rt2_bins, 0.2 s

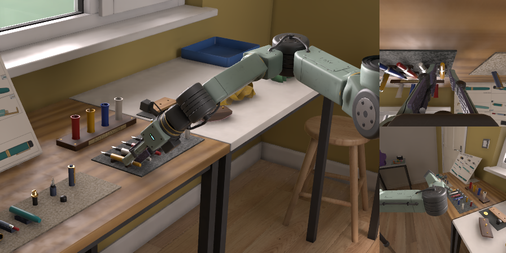R 777 141 32, 69 -4 -72, 5 100 0, 28. Base. Camera -15 1311 680, 45 -81 -37, -87 -49 4

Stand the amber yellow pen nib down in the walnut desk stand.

0 129 128 126 128 128 128 195 128 128 128
